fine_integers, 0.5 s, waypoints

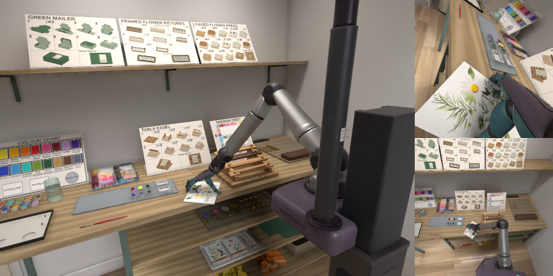R 529 271 -4, 0 1 -100, 58 81 1, 96, tips 15 -34 108, 21 127 109, 5 130 108, -12 127 108, -29 119 90. Base. Camera -432 641 580, 89 -37 -27, -40 -92 -4
52899,27091,-401,9596,29903,97,9600,1528,-3440,10775,2079,12717,10939,467,13041,10835,-1244,12677,10806,-2879,11926,9016,0,0,0

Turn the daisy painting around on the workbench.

52299,27180,-385,14972,27521,-8,9600,1747,-3097,11024,2024,12491,11085,267,12635,11039,-1268,12563,10880,-2841,11920,9021,3,-3,-2
